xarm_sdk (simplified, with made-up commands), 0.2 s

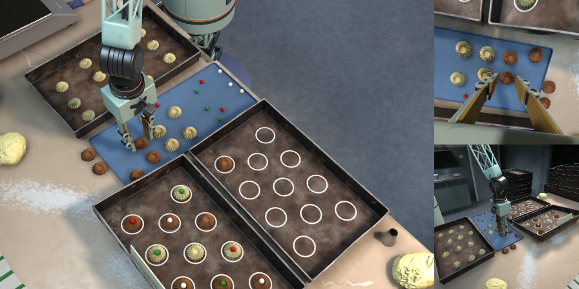R 78 -762 909, 0 0 -100, -50 -86 0, 52. Base. Camera 534 -1454 2111, -16 52 -84, 95 31 1
arm.set_servo_cartesian([78.5, -761.6, 908.8, -180.0, 0.2, -30.1])
arm.set_gripper_position(252)
base.move(0.0, 0.0, 0.0)

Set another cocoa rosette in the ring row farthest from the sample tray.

arm.set_servo_cartesian([78.6, -760.9, 900.4, -180.1, 0.1, -30.1])
base.move(0.1, 0.0, 0.0)
